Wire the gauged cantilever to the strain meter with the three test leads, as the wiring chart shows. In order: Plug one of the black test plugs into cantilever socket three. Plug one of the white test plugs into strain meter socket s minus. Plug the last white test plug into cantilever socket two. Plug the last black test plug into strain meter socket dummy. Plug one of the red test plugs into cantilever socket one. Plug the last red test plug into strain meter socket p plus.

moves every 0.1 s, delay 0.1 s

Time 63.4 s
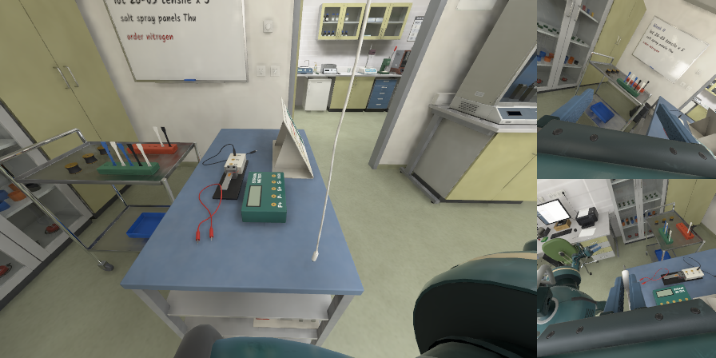C536 R517464319418557503504500600010e595498300 L370558263459508591586469541110e432606176 E482536

hold
hold
hold
hold
hold
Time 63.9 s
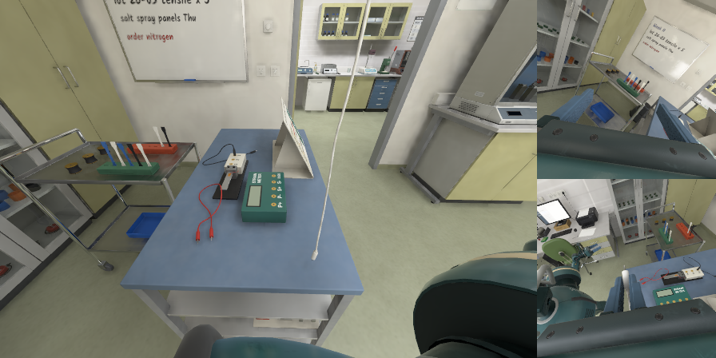C536 R517464319418557503504500600010e595498300 L369558263459508591586469541110e432606176 E482536

hold
hold
B499500504
B498499515
B497499531
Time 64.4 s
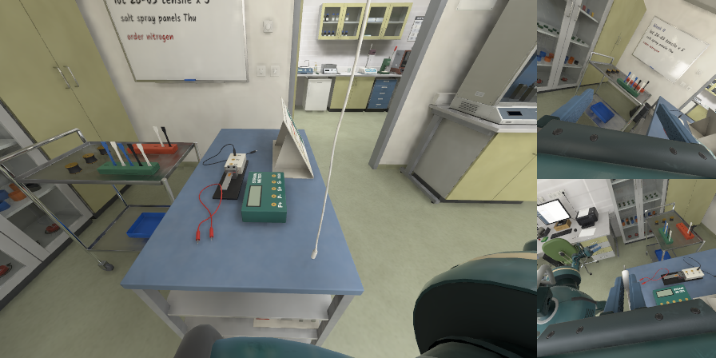C536 R517464319418557503504500600010e595498300 L369558263459508591586469541110e432606176 E482536

B495498547
B494497559
B493497567
B493497571
B492497571
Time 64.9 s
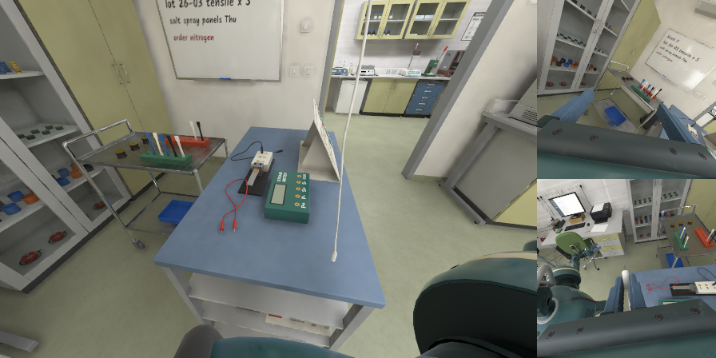C536 R517464319418558503504500600010e595498300 L369558263459507591586469541110e432606176 E482536

B493497566
B494498557
B495498544
B497499530
B499499514
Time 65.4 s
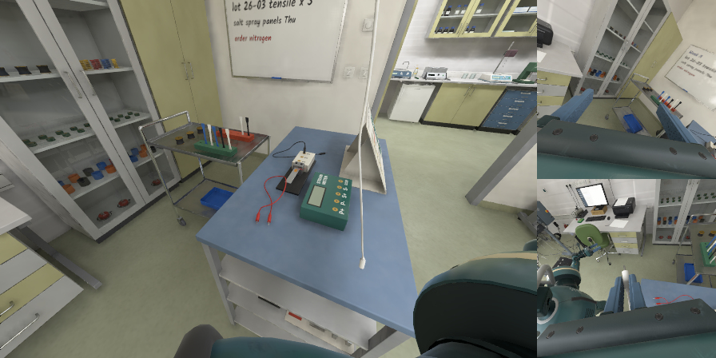C536 R517464319418558503504500600010e595498300 L370558263459508591586469541110e432606176 E482536

hold
hold
hold
hold
hold
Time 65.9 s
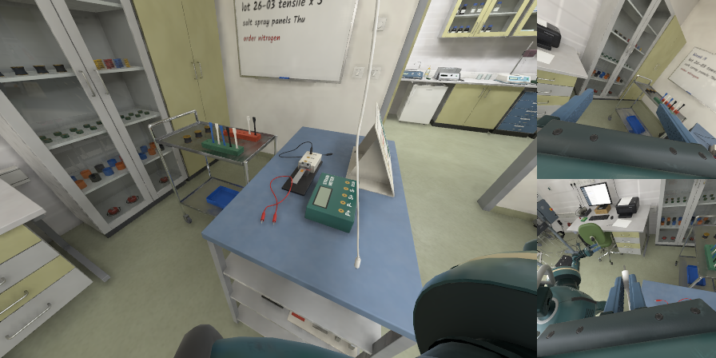C536 R517464319418557503504500600010e595498300 L369558263459508591586469541110e432606176 E482536

hold
hold
hold
hold
hold
